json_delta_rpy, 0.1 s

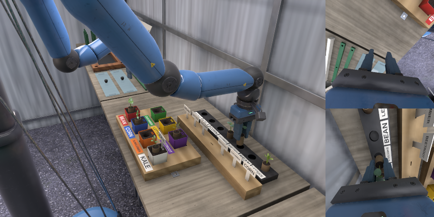R 596 -288 925, 0 -1 -100, -98 18 0, 24. L 454 281 1001, 0 0 -100, -98 -17 0, 35. Base. Camera -31 -737 1457, 47 73 -50, 84 -55 -1

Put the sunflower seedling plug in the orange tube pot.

{"right": {"position": {"x": -7.6, "y": 9.5, "z": 11.5}, "grip": 0.23}}
